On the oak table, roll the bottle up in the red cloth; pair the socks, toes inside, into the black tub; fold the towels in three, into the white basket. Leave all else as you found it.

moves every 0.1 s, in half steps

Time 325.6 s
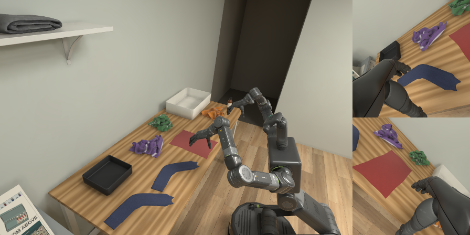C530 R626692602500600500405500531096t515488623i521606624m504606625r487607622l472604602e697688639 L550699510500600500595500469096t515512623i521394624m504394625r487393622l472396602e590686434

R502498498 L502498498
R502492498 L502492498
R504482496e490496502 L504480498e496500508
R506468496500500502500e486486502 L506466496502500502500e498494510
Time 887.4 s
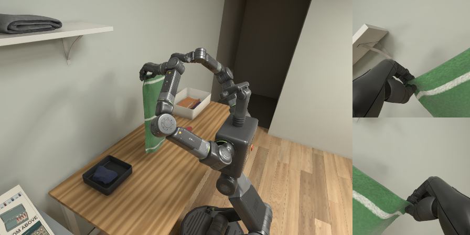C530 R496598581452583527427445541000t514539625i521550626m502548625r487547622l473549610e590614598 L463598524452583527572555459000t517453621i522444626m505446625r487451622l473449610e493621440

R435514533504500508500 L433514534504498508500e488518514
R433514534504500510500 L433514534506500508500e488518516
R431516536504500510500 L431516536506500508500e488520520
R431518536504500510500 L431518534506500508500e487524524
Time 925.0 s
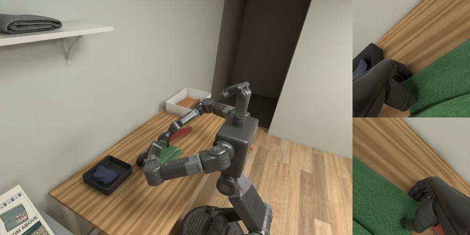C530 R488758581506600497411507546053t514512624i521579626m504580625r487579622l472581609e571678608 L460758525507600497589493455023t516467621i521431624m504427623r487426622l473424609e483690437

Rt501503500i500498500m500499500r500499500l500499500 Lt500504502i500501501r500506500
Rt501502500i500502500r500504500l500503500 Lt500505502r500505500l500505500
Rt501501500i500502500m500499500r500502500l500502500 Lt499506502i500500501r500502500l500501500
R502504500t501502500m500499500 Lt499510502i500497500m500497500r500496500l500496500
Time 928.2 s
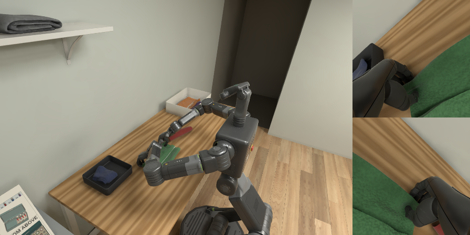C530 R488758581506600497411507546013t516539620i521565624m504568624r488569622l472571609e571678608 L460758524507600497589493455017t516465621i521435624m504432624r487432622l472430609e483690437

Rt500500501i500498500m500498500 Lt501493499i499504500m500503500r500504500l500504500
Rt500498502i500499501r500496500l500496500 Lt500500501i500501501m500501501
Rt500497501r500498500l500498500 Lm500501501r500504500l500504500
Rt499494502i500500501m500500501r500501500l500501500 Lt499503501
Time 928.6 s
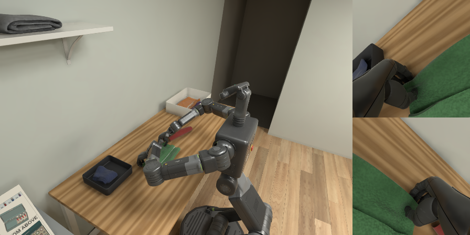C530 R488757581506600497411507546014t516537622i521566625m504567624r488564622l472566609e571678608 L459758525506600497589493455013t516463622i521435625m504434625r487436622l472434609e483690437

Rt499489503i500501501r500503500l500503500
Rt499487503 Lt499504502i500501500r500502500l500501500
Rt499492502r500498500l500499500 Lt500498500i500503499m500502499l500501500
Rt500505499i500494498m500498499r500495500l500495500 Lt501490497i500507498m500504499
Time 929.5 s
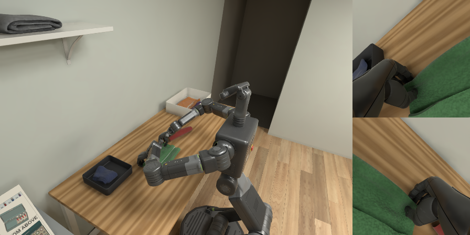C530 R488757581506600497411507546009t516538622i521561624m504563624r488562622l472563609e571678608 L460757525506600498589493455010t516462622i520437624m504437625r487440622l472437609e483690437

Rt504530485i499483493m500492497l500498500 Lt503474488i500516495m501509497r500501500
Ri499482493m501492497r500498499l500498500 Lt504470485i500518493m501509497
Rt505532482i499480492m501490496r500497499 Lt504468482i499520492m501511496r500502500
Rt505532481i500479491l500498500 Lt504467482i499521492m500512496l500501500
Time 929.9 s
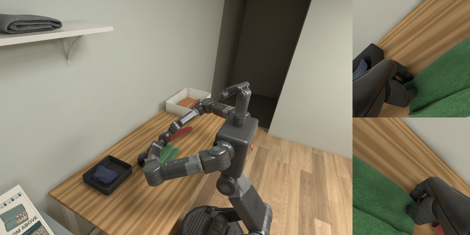C530 R488757580506600497411507545006t515541622i519561624m504562624r487560622l472561609e571678608 L460757525506600498589493455006t517459622i520438624m504438624r487441622l472439609e483690437

Rt505532481i501478491m500490496r500497500 Lt504467481i499522491r500502500l500502500
Rt505532481m500490496 Lm500512495
Rm500489496l500499500 Lt504466481i498522491m501513495r500502500l501502500
Rt504533481r500497499
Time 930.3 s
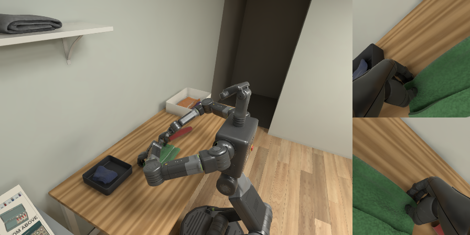C530 R488757581506600497411507546005t517541621i527559624m504562624r487559622l472559609e571678608 L460757525506600498589493455006t517459622i521439625m504438625r487443622l472441609e483690437

Ri493480492l500499500 Li498523491r500502499
R504504500500498498500i493479492m500488496l500499500 Lt504466480i500524490m500514494l500501500
Ri493478491r500497500l500499500 Lr500502500l500501500
Rt504534480r500497500l500498500
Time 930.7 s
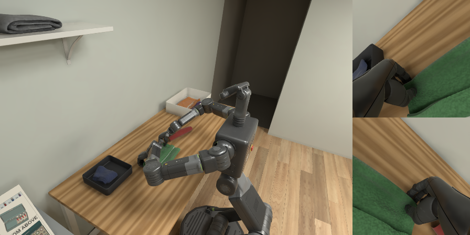C530 R488757581506600497411507545004t517541622i526559625m504561625r487557622l472558609e571677608 L460757525506600498589493454005t515459622i516439625m503439625r487445622l473442609e483690437

R504506500t504535480i493478490m501487495r500496500 Ll500501500
Ri494477490
R506494500502502500500t504536479l500499500 L502494494e498492496
R508476496502502502500 L504476494500500502500e496482492
R512456498i496475489m500487494r501497499l500499500 L506456492500500504500e494474488
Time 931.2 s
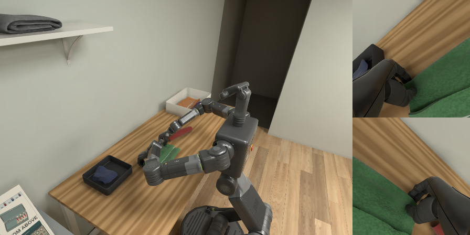C530 R488756581506600497411506545004t516542622i523560626m504560625r487556623l472556609e572677608 L460756525506600498589493454005t515459622i516439625m503439625r487445622l473443609e483689437

R512438496502500504500 L508438492502498506500
R512432496502500506500 L510432494502498506500
R512436496504500506500 L508434494502500506500
R510442496504500506500t506536479i499474488e512470510 L506442496502500506500
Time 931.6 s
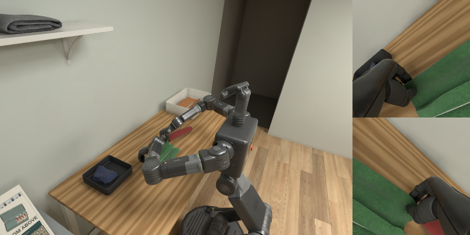C530 R490745580502600499411503545004t515542622i520560626m504560625r487555622l472555609e575671611 L461744524502600499589498455005t515459622i516439625m503439625r487445622l473443609e482684434

R508446498e510468508 L504446498502500506500
R508448498502502506500e508472506 L504448498502500506500
R508448498502502506500m501486494l500499500 L504446498504502506500
R508446498504502506500i498473488 L506448498
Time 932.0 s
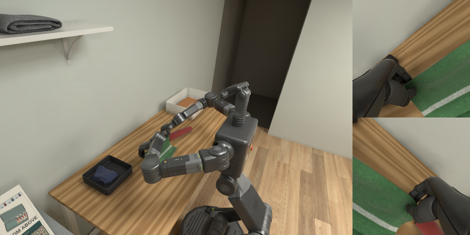C530 R491735579499600501411498546004t515542622i522561626m504561626r488555622l472555609e577666612 L462735524498600501589502454005t515458622i516439625m503439625r487445622l473443609e481680432

R508444498504502506500t506536478 L504444498504502506500
R504440500504502506500r500497499 L504442500502502506500e496470496
R502438500502502506500 L500438500502502508500
R500432502502502506500 L498434504504502506500m501514494
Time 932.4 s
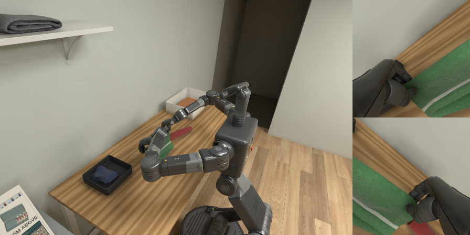C530 R491724579495600503412494547003t515542622i522561626m504560626r487554622l472555609e579661613 L462724524494600503588506453005t515458622i516438625m503438625r487445622l473443609e481675431

R500432502504502508500e506466500 L496432504504502506500
R500434502504502508500 L494432504504502506500
R500442500504502506500 L496440504502502506500t505466480
R500458502 L498456504502500506500
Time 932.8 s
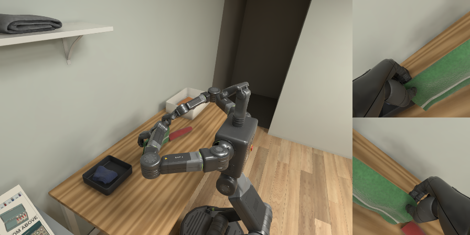C530 R491712580490599506413489548003t515542622i522561626m504560626r487554622l472555609e581656613 L460712525491599506587511452005t515458622i516438625m503439626r487445622l473443609e480670430

R500476502 L500478502
R502492500 Li504525490l500501500
hold
Lt505466480m502515494r501501499
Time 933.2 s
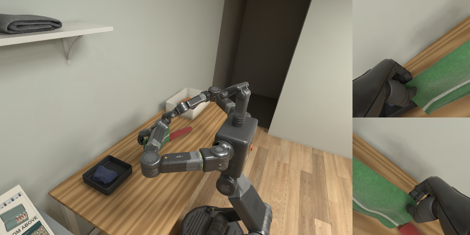C530 R491709580490599506413488548003t515542622i521561626m504560626r487554622l472555609e581655613 L460709525489599506587512452005t517458622i519438625m503438626r487445622l473444609e480669431

hold
Li500526489
L504496500m501515493r500501500
Lt503465479l500501500
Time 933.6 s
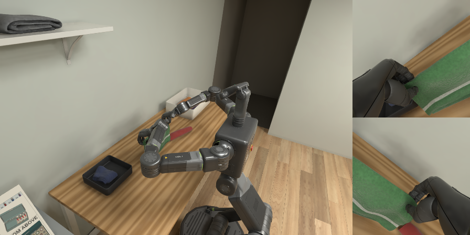C530 R491709580490599506413488548003t515542622i521561626m504560626r487554622l472555609e581655613 L460709525489599506587512452004t520458622i523439626m504439626r488446621l473444609e480669431

hold
Lm501515493r500501500
hold
hold
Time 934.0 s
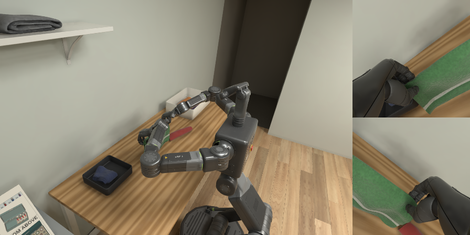C530 R491709580490599506413488548003t515542622i521561626m504560626r487554622l472555609e581655613 L460709525489599506587512452004t521458622i524439626m505440626r488447622l472445609e480669431

hold
hold
hold
hold
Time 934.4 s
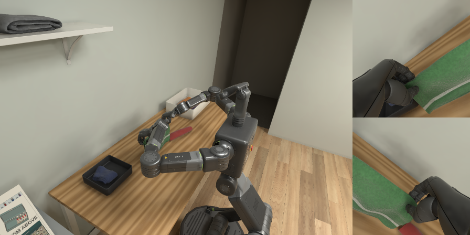C530 R491709580490599506413488548003t515542622i521561626m504560626r487554622l472555609e581655613 L460709525489599506587512452004t521458622i524439626m505440626r488447621l472445609e480669431

hold
hold
hold
hold
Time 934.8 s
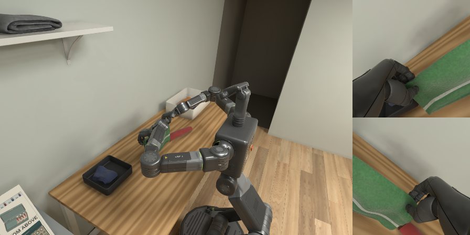C530 R491709580490599506413488548003t515542622i521561626m504560626r487554622l472555609e581655613 L460709525489599506587512452004t521458622i524439626m505440626r488447621l472445609e480669431

hold
hold
hold
hold
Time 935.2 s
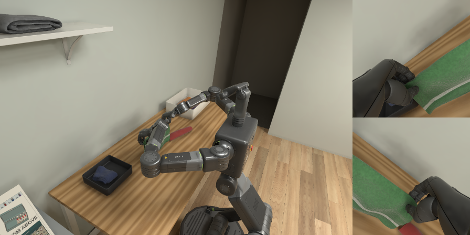C530 R491709580490599506413488548003t515542622i521561626m504560626r487554622l472555609e581655613 L460709525489599506587512452004t521458622i524439626m505440626r488447621l472445609e480669431

hold
hold
hold
hold
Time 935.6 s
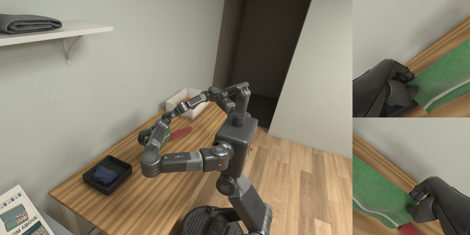C530 R491709580490599506413488548003t515542622i521561626m504560626r487554622l472555609e581655613 L460709525489599506587512452004t521458622i524439626m505440626r488447621l472445609e480669431

hold
hold
hold
hold
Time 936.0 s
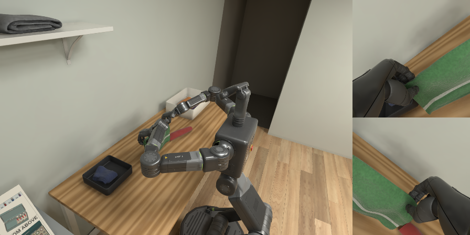C530 R491709580490599506413488548003t515542622i521561626m504560626r487554622l472555609e581655613 L460709525489599506587512452004t521458622i524439626m505440626r488447621l472445609e480669431

hold
hold
hold
hold
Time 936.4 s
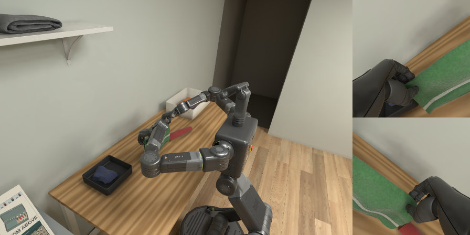C530 R491709580490599506413488548003t515542622i521561626m504560626r487554622l472555609e581655613 L460709525489599506587512452004t521458622i524439626m505440626r488447621l472445609e480669431

hold
hold
hold
R496486502500500502500 L496486502
R490472506 L490472506
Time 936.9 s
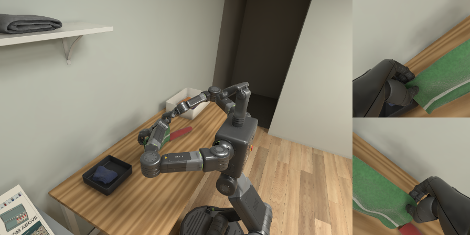C530 R491709580490599506413488548003t515542622i521561626m504560626r487554622l472555609e581655613 L460709525489599506587512452004t521458622i524439626m505440626r488447621l472445609e480669431

R484458510502500504500 L486458508502500502500
R482452510502500504500 L482454510502500504500e498478510
R480448510502500504500 L480448512502500504500e498474510
R476444513502500504500 L478446514502500504500e498474516
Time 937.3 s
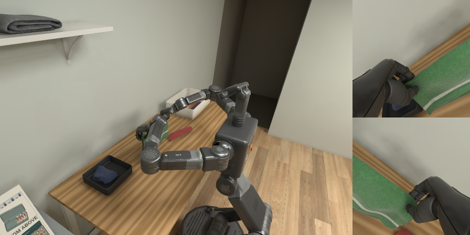C530 R487701582488599507413486548003t515543622i521561626m504560626r487554622l472555609e580651612 L456701528488599507587514452004t521458622i524439626m505440626r488447621l472445609e480665433

R476446515502500506500 L476446515502500504500e498478516
R474446515502502506500 L474448513502500506500e500476514
R474450517502502506500 L474448515504500506500
R472450517504500506500 L472450517504500506500
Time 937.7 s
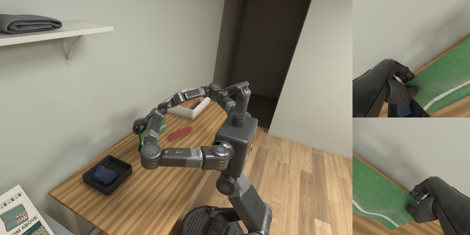C530 R481690586484598508414482548003t515543622i521561626m504560626r487554622l472555609e579647611 L451690531485598509586518453004t521458622i524438626m505440626r488447621l472445609e480660436

R472458519 L470456517504500506500
R470454519504500506500 L468456519
R472458517 L472458519502502506500
R478466512502500506500 L478466514502500504500
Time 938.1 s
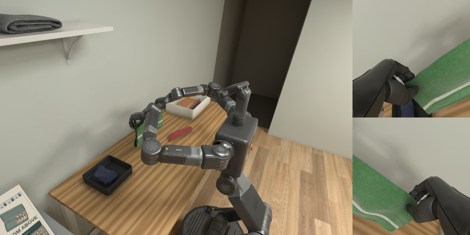C530 R475683589482598511414479547003t515543622i521561626m504561626r487554622l472555609e577645609 L445683534482598510586521453004t521458622i524438626m505439626r488447621l472445609e480658440

R488480508l501499500 L488478506502500504500
hold
hold
hold
